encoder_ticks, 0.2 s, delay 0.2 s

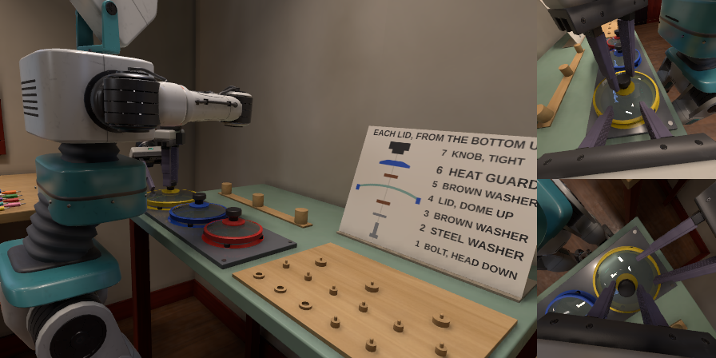R joints 89 -14 -86 85 90 -94 -32, 317 151 74, -1 0 -100, 75 66 -1, 48. L joints 56 88 -76 117 133 -59 -87, 322 223 45, -5 -77 -64, -100 6 0, 60. Torso joints 358. Base. Camera -190 -850 308, 67 71 -19, 73 -68 4
3066,1887,1066,3013,3067,979,1681,48,2689,3046,1180,3377,3564,1381,1060,60,358,0,0,2048

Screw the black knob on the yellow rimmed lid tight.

3066,1883,1066,3009,3064,977,1100,48,2687,3045,1177,3377,3556,1384,1061,60,359,0,0,2048
